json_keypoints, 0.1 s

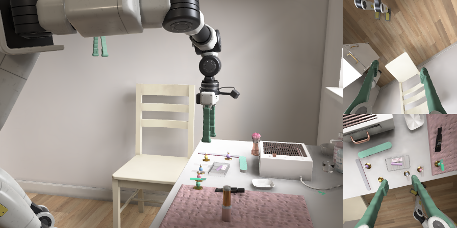R 636 -330 133, 0 0 -100, -76 -65 0, 70. L 506 415 411, 0 0 -100, 0 100 0, 124. Camera -96 -1276 449, 51 84 -19, 85 -52 0
{"right": {"points": [636.2, -329.4, 253.4, 670.1, -300.5, 133.2, 601.4, -359.1, 133.6]}, "left": {"points": [505.7, 415.4, 531.4, 505.7, 487.4, 411.4, 505.7, 343.4, 411.4]}}

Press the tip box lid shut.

{"done": true}
